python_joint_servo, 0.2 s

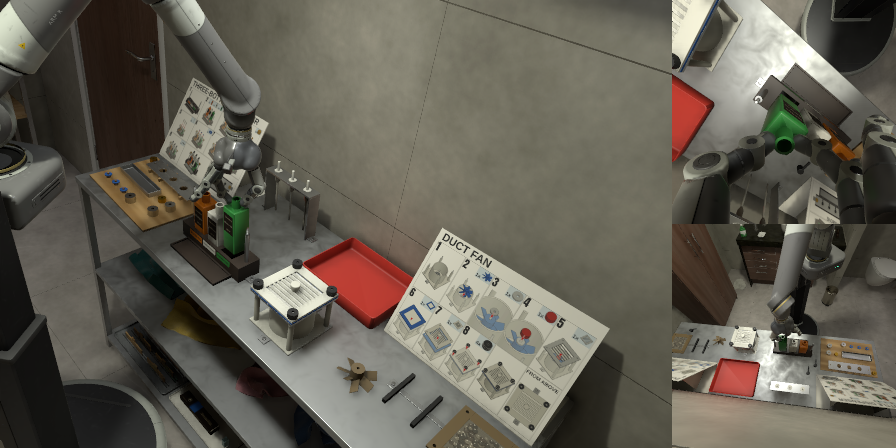R joints 53 34 -4 111 -6 41 -158, 341 -419 222, 0 1 -100, 6 100 1, 17, tips 0 -21 175, 30 102 174, 0 19 177, -30 94 176. Torso joints 937. Base. Camera -779 -708 978, 82 2 -57, 11 -99 13
arm.servo_j([0.921, 0.600, -0.076, 1.939, -0.096, 0.712, -2.750])
arm.gripper.move(0.017)
arm.move_thumb(0.000, -0.021, 0.175)
arm.move_index(0.030, 0.102, 0.174)
arm.move_middle(0.000, 0.019, 0.177)
arm.move_ring(-0.030, 0.094, 0.176)
torso.move(0.937)
base.move(0.000, 0.000, 0.000)

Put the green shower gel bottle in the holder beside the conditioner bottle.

arm.servo_j([0.926, 0.599, -0.073, 1.943, -0.097, 0.718, -2.757])
arm.gripper.move(0.003)
arm.move_thumb(0.000, -0.002, 0.167)
arm.move_index(0.030, 0.108, 0.170)
arm.move_middle(0.000, -0.009, 0.164)
